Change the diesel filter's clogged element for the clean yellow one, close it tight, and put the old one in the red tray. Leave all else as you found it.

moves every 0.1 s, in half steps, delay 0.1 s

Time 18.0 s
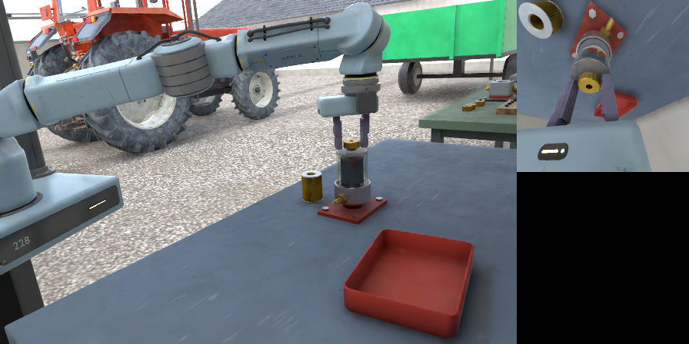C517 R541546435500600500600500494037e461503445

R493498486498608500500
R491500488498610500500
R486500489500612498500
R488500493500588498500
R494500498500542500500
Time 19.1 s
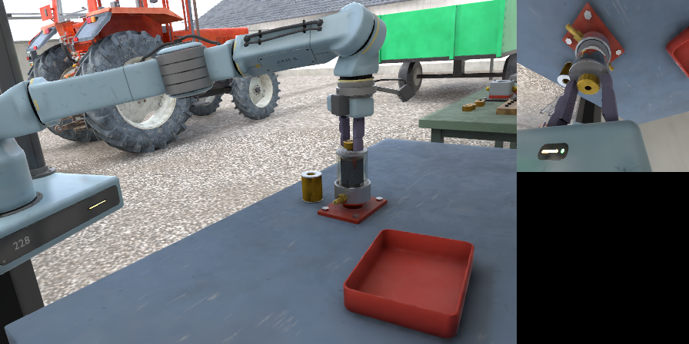C517 R538546431500600500529500404037e460504453

hold
hold
hold
hold
hold
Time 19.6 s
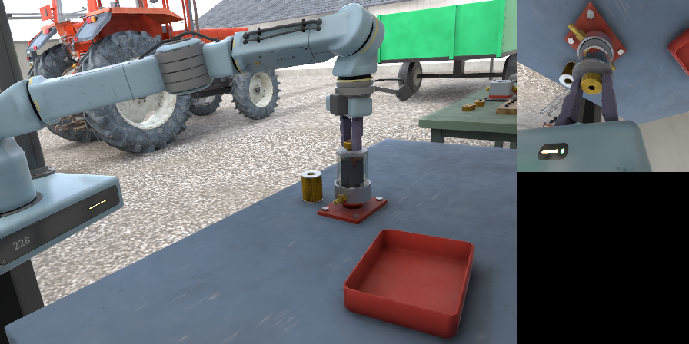C517 R538546432500600500529500404029e460503454

R502500500500492500500
R506500500500454500500
R510500504500414500500
R510500506500396500500
R510500508500392500500
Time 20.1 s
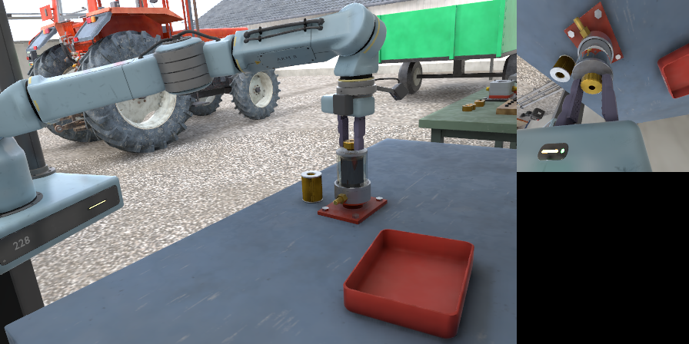C517 R539546433500600500559500419028e460502452

R506500510500394500500
R503500512502392500500
R501500512502394500500
R497500512500396500500
R496498510500398500500
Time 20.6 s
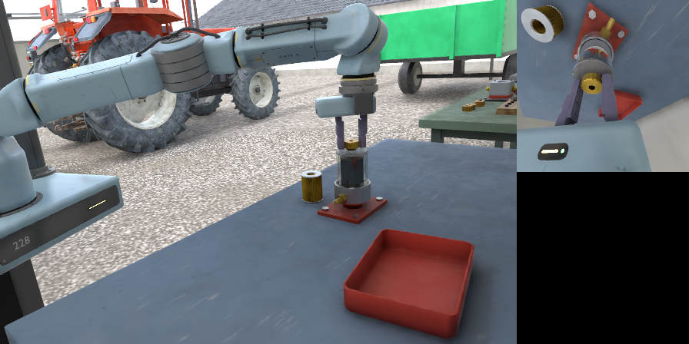C517 R541546436500600500600500508028e460501449

R494500510500398502500
R492498508500398502500
R490498506500398500500e491472520
R488498503500396500500e489468518
R486498501500398500500e493468514
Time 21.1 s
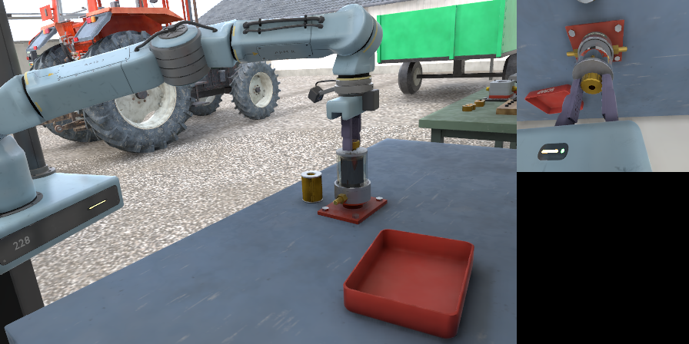C517 R539546439500600500549500587028e458496454

R486498499500398500500
R486498495500398500500
R486498493500398502500
R488498491500398502500
R489498487502396500500
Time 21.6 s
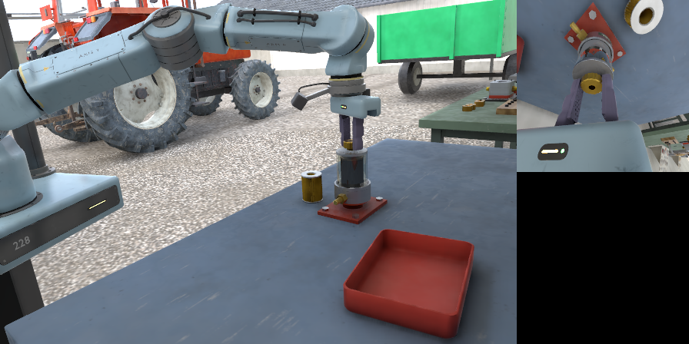C517 R536546439500600500456500590028e456488456

R491498486502394500500
R493498486500394500500
R495498484500394502500
R499498484502396502500
R501498484502400502500
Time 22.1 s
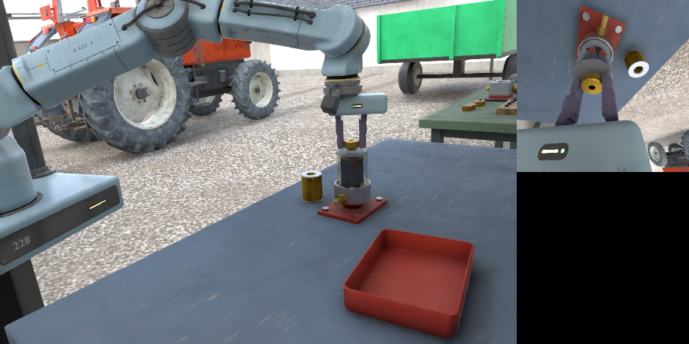C517 R534546436500600500401500510028e455482453

R503498486502414500500
R502498492500452500500
R500498494500484500500
R500498496500498500500
hold
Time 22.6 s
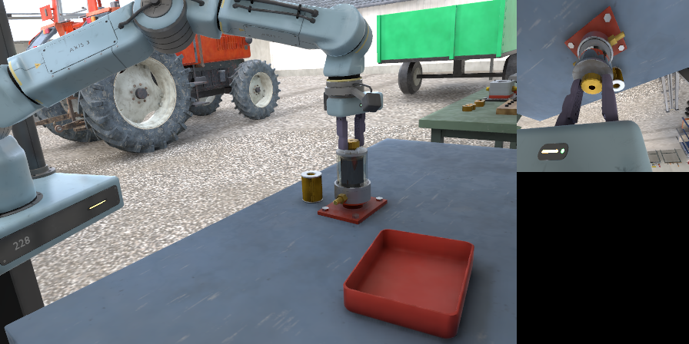C517 R534546434500600500412500452028e455481449

R500498498500502500510
R500498498500502500508
hold
R500500500
R498500500500506500500
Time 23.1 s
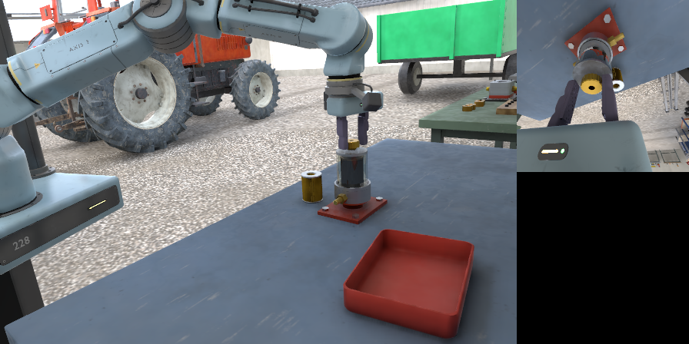C517 R534546433500600500412500452037e455481449

R496500500500518500500
R494500504500538500500e499504522
R494502510500570500500
R497502516498596500500
R501500516498604500500
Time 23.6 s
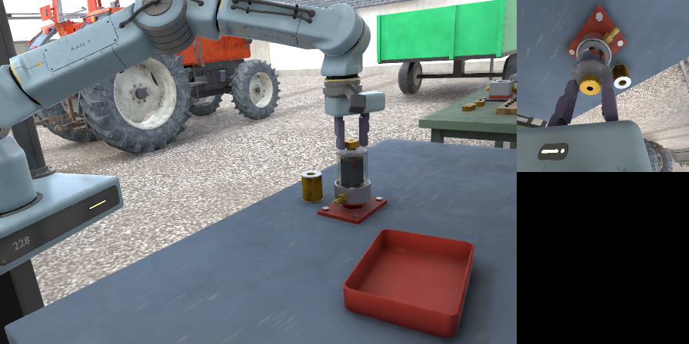C517 R533546434500600500402500482037e454481453

R503500516500604500500
R505500514500604500500
R509498512500604500500
R512500511500596500500
R512502507498588500500
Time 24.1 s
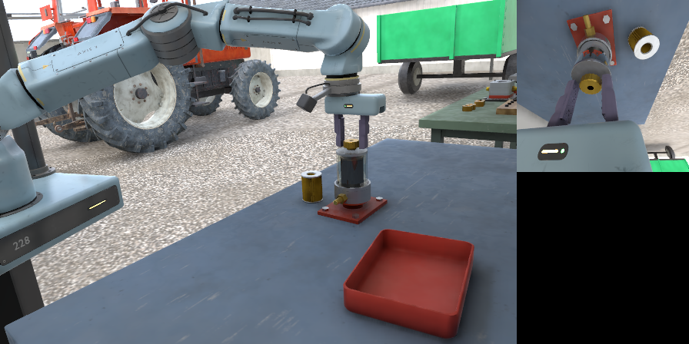C517 R534546438500600500431500572037e455487459

R512502505498584502500e507520488
R512502505500588500500e511518484
R514500499500594500500e507522480
R514500499500600500500e511528478
R514500495500600500500
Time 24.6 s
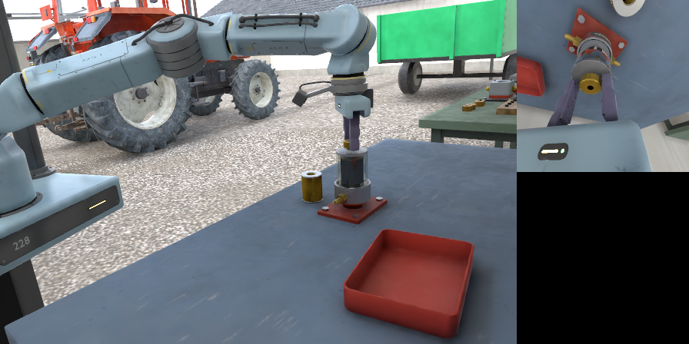C517 R537546440500600500509500600037e457494456

R512500493500598500500
R512500491500598500500
R511502488500600500500
R507502486500600500500
R505500486500600500500
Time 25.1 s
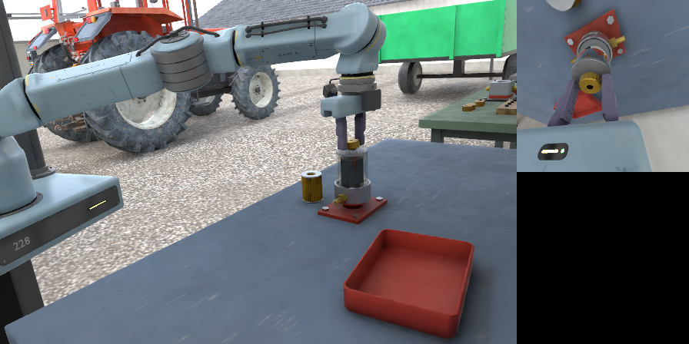C517 R541546437500600500586500550037e460501449

R503500486500600500500
R499500484500600500500
R495500484498604500500
R493500486498608500500
R490500490500608498500
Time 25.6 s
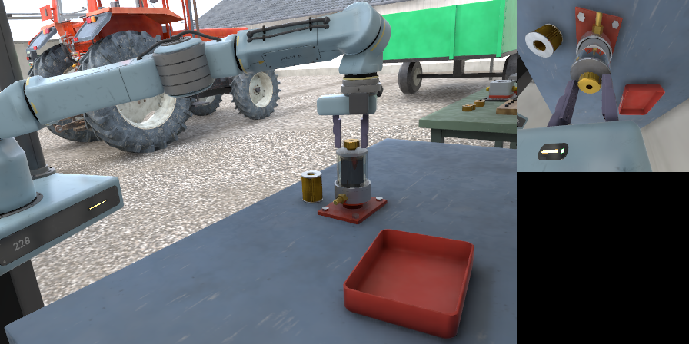C517 R541546433500600500590500457037e461503446

R488500489500612498500
R488500493500590500500
R494500496500546500500
R498500500500512500500
hold
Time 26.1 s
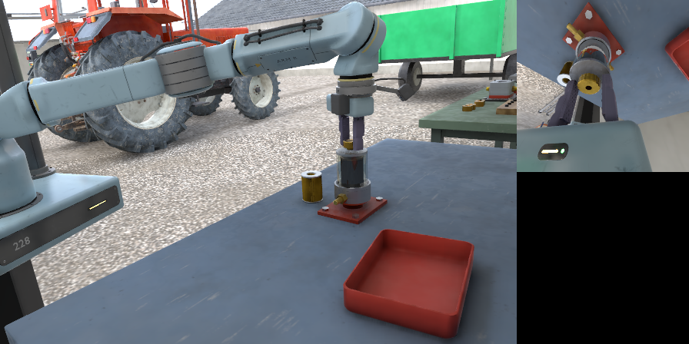C517 R538546431500600500529500404037e460504453

hold
hold
R500500502500500500496e498490502
R500500506500500500463e496490506
Re498494504
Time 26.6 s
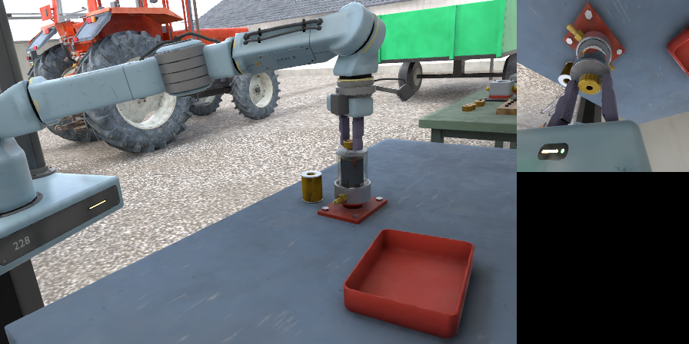C517 R538546431500600500529500404034e460503453

hold
hold
hold
hold
R500500498500492500500
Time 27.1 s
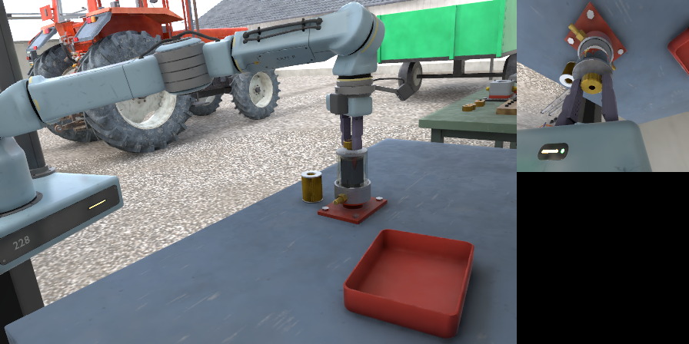C517 R538546432500600500529500404029e460502454

R506500500500454500500
R510500504500414500500
R510500506500396500500
R508500508500392500500
R506500510500394500500
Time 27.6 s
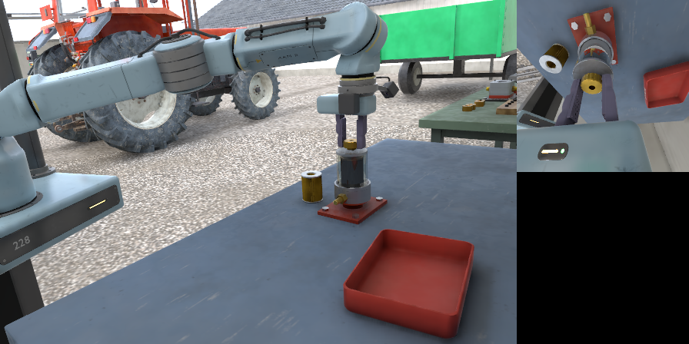C517 R540546433500600500580500441028e460501451

R504500510500392502500
R502500510502394502500
R498500510502396500500
R496500510500396500500
R494500510500396500500
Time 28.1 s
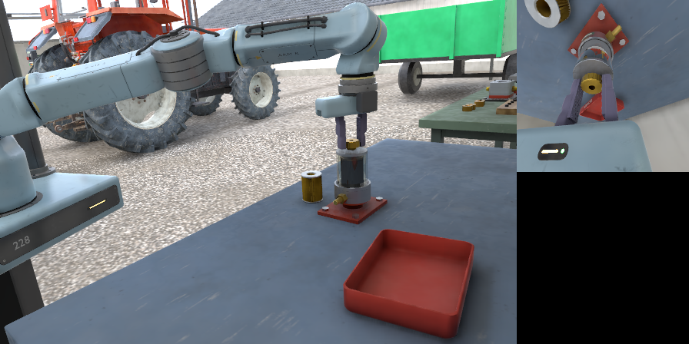C517 R540546437500600500593500536028e460500450

R492500508500398500500
R490500506500400500500
R488500503500398500500e491470518
R488500501500398500500
R488500497500398500500
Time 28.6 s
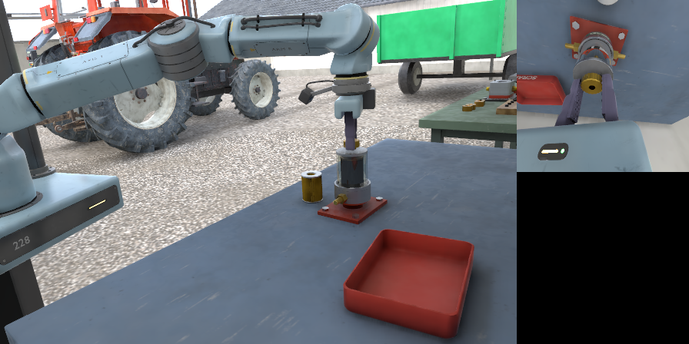C517 R538546439500600500523500597028e458495455

R486500495500396502500
R488498493502396502500
R488500491502398500500
R490500490502396500500
R491500488500394500500
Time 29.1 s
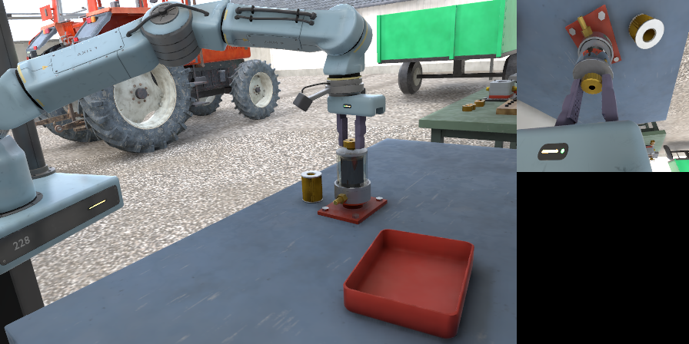C517 R535546438500600500432500573028e456487457

R493500486500394500500e495470480
R497498484502394502500
R499498484502396502500
R501500486500402500500
R503500488500416500500
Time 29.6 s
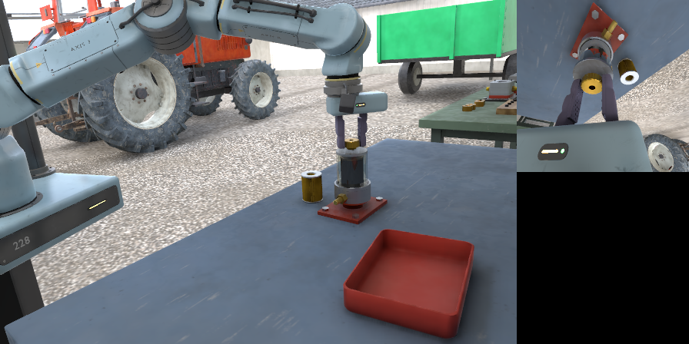C517 R534546435500600500402500482028e455481451

R502498492500450502500
R500498496500484502500
hold
hold
R500500498500502500510
R500500498500502500508
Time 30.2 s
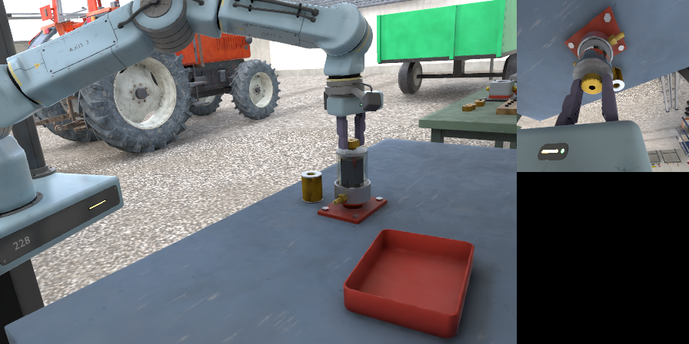C517 R534546434500600500412500452028e455480448

hold
hold
R498500500500502500500
R496500500500514500500e497500514
R494500504500534500500
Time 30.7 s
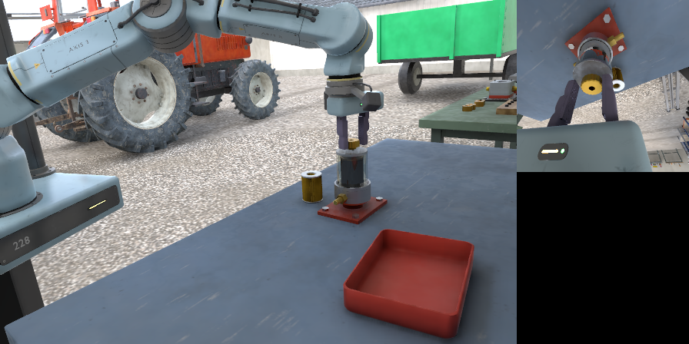C517 R534546433500600500411500453037e455480448

R493500512500568500500
R495500514500596500500
R499500516498604500500
R503500516498606500500
R507500514500604500500
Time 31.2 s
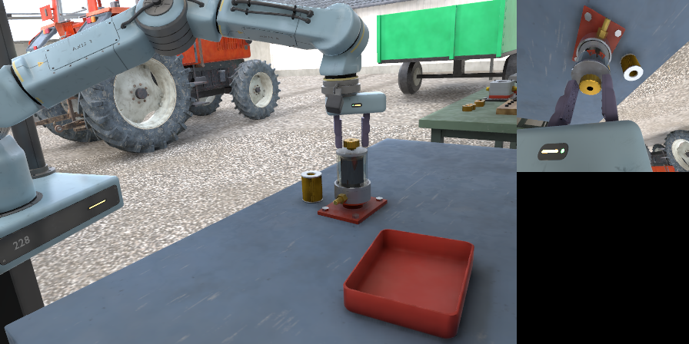C517 R533546436500600500402500519037e454482456

R509500512500602500500
R512502511500602500500
R514500509498604500500
R514500505500600500500
R514502503500592500500e509522484
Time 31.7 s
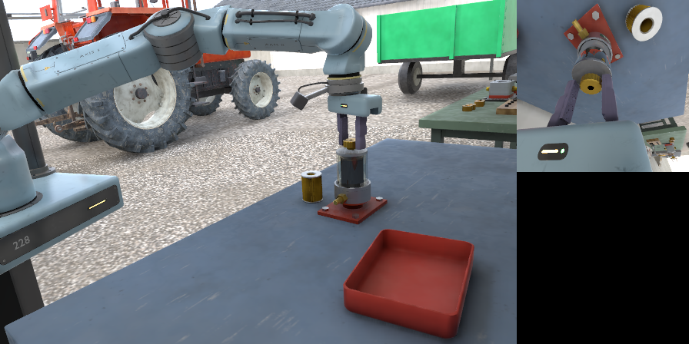C517 R535545439500600500462500593037e456490459

R512502501500584500500
R512500497500586500500
R514500497500594500500
R512500493500596500500
R511500488500598500500
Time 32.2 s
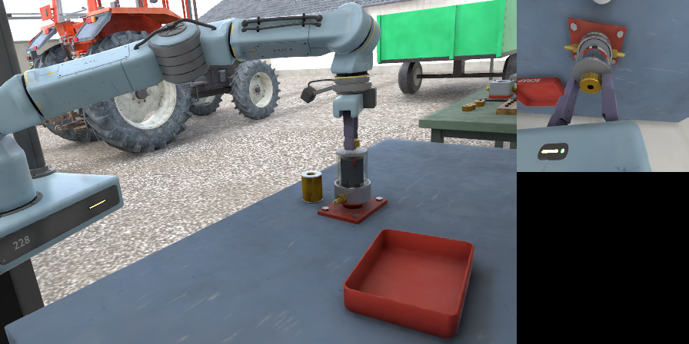C517 R539546439500600500546500589037e459497454

R509502488500598500500
R509502486500600500500
R507500486500600500500
R503500484500600500500
R499500484500602500500
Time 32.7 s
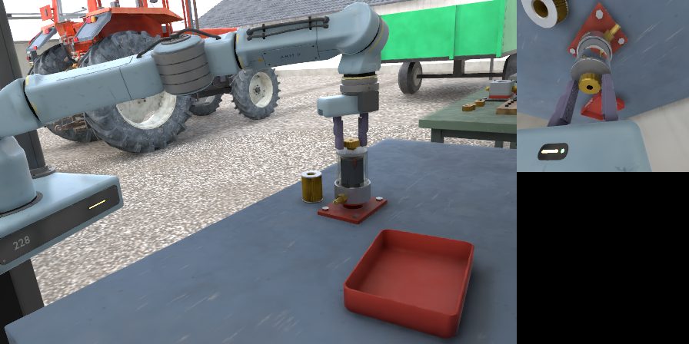C517 R541546436500600500599500515037e461502446

R495500486500606500500
R493500486500610500500
R491500488498612500500
R486500489498614500500
R488500493500588498500e495496532
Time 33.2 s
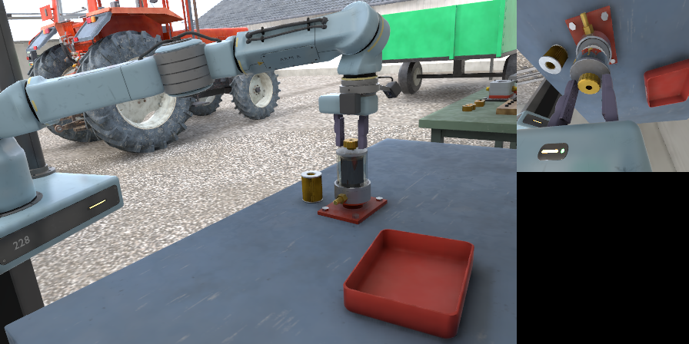C517 R540546432500600500564500424037e461503449

R494500498500542500500e495496512
hold
hold
hold
hold
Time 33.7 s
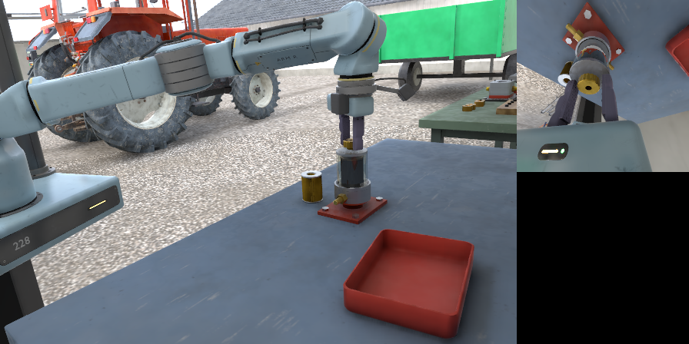C517 R538546431500600500529500404037e460503452

R500500504500500500496
R500500506500500500463
hold
hold
R500500498
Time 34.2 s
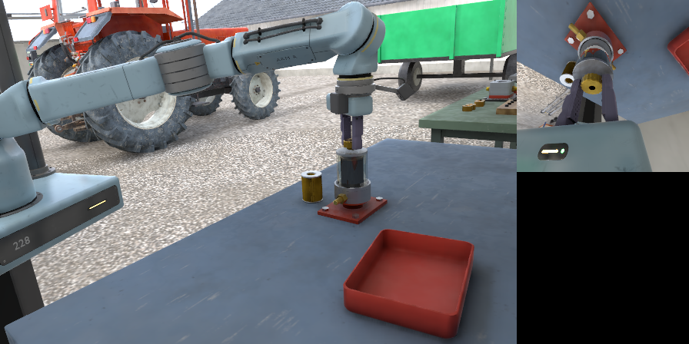C517 R538546432500600500529500404028e460503453

R500500498500492500500
R504500500500454500500
R508500502500414500500
R510500506500396500500
R508500508502392500500
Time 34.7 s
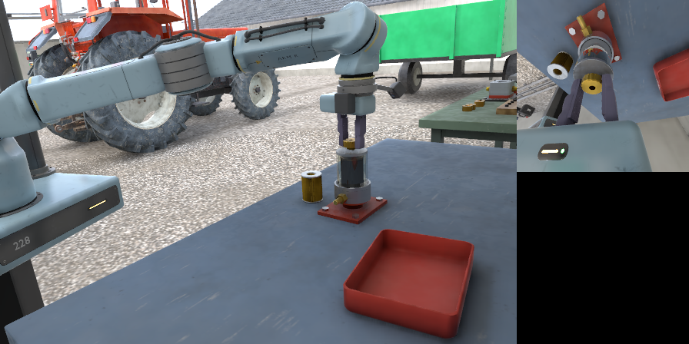C517 R539546433500600500567500426028e460502451

R506500508502394500500
R504500510502392500500
R502500510502394500500
R500500510500396500500
R496498510500398500500e498482510
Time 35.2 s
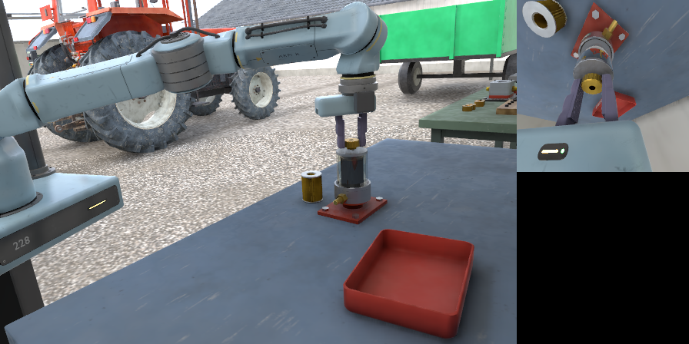C517 R541546436500600500598500517028e460501449

R494498508500398500500e495478514
R492498508500398500500e495480518
R490498506500396502500e493478516
R490498504500396502500
R488498501500398500500
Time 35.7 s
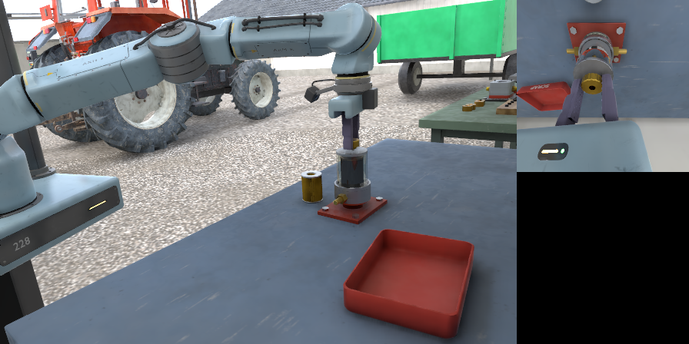C517 R538546439500600500541500591028e458496453

R488498497500398500500
R488498495500396500500
R488498493500398500500
R488498491500398500500
R490498490502396502500
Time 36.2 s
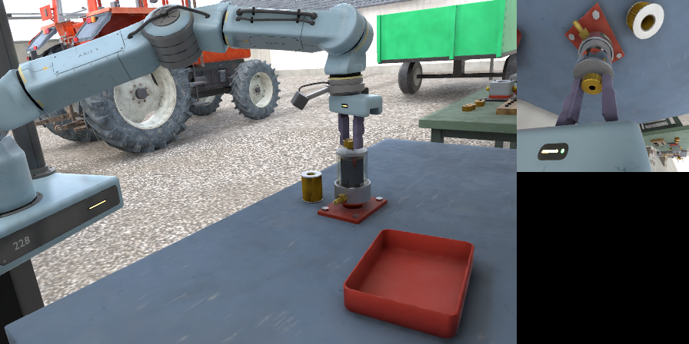C517 R535546439500600500448500585028e456488457

R493498488502394502500
R493498486502394500500e495470478
R497498486502392500500e497474472
R499498484502394502500e497486472
R501498486502402502500e499490470
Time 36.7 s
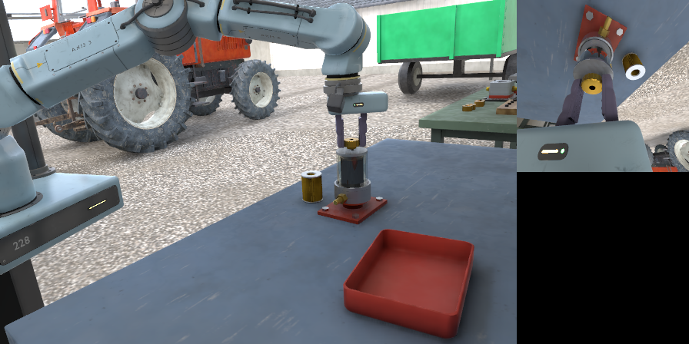C517 R534545436500600500400500501028e455482453

R503498488502416500500e501494478
R500498492500452500500
R500498496500484500500
hold
hold
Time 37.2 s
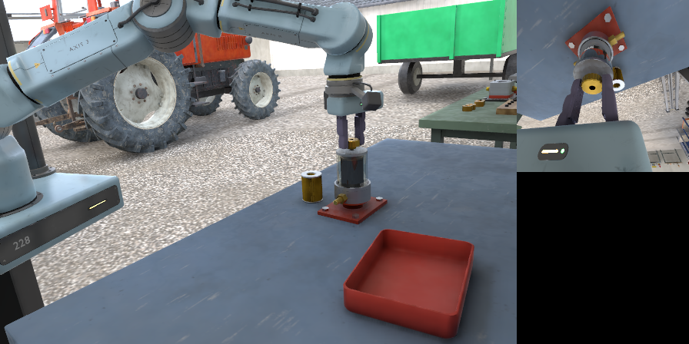C517 R534545434500600500412500452028e455480448

R498498498500502502510
R498498498500502502509
hold
hold
hold
hold
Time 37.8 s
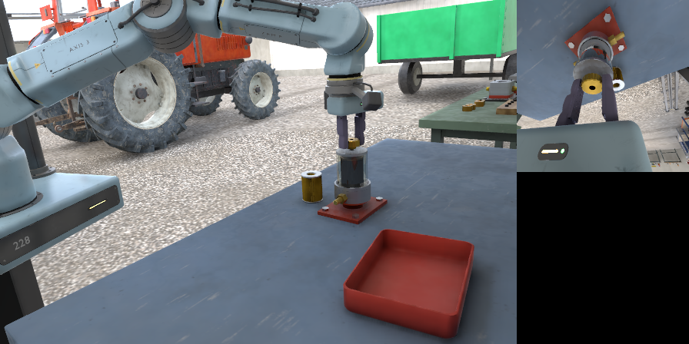C517 R534545434500600500412500452028e455481448

hold
R500502500500500500500
R500500500500504500500
R496500502500516500500
R492500504500534500500e497502524
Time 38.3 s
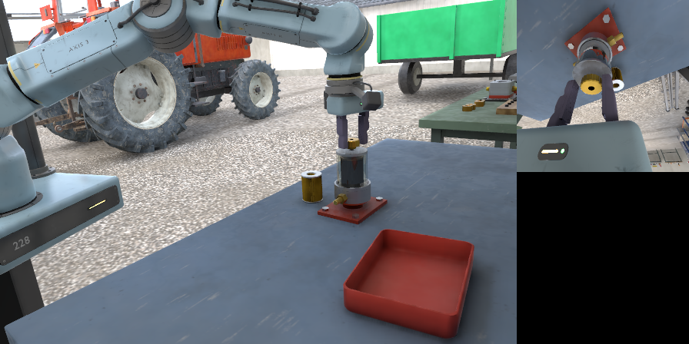C517 R534545433500600500411500454037e455480448

R494500510500566500500
R497500516498596500500
R501500516498606500500
R503500514500604500500
R507502512500602500500
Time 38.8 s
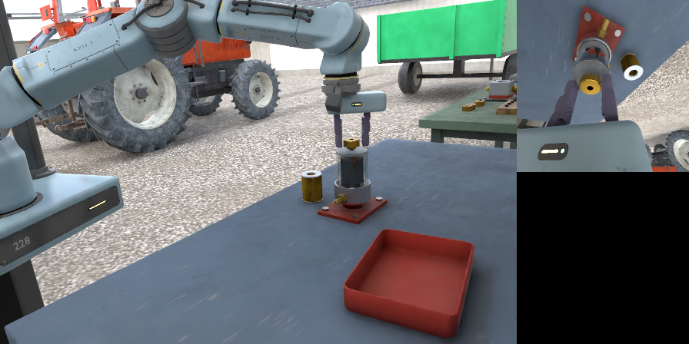C517 R533545436500600500402500520037e454483456

R509500512498604500500
R511500513498604500500
R514500509498604500500
R514502505500600500500e508522490
R512502503500590500500e509516484
